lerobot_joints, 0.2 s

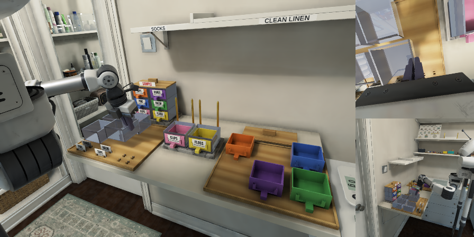R joints -83 92 83 129 95 83 133, 651 117 95, 26 0 -97, 0 -100 0, 3. Torso joints 653. Base. Camera 89 -408 456, 80 43 -42, 45 -89 -8
{"j1.pos": -82.6, "j2.pos": 92.5, "j3.pos": 83.1, "j4.pos": 128.7, "j5.pos": 94.7, "j6.pos": 83.5, "j7.pos": 133.3, "grip.pos": 3, "t1.pos": 653.1, "forward.pos": 0.0, "left.pos": 0.0, "turn_left.pos": 0.0}

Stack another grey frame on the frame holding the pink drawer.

{"j1.pos": -75.8, "j2.pos": 94.6, "j3.pos": 79.3, "j4.pos": 128.7, "j5.pos": 91.8, "j6.pos": 86.5, "j7.pos": 126.5, "grip.pos": 0, "t1.pos": 653.8, "forward.pos": 0.1, "left.pos": 0.0, "turn_left.pos": 0.0}
